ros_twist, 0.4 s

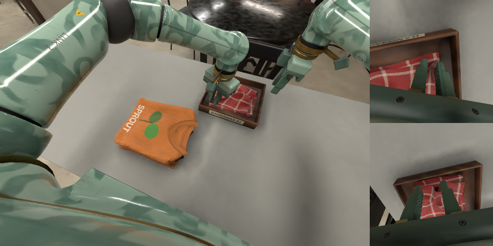R 630 -116 113, 0 6 -100, -100 3 0, 31. L 567 68 31, 1 6 -100, 42 91 6, 15. Base. Camera 175 27 457, 49 21 -84, 39 -92 0

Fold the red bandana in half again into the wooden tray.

right_twist: {linear: {x: 0.000, y: 0.000, z: 0.000}, angular: {x: 0.00, y: 0.00, z: 0.00}}
right_gripper: {position: 0.031}
left_twist: {linear: {x: -0.007, y: 0.016, z: 0.090}, angular: {x: -0.04, y: 0.01, z: 0.00}}
left_gripper: {position: 0.023}
cmd_vel: {linear: {x: 0.000, y: 0.000}, angular: {z: 0.000}}
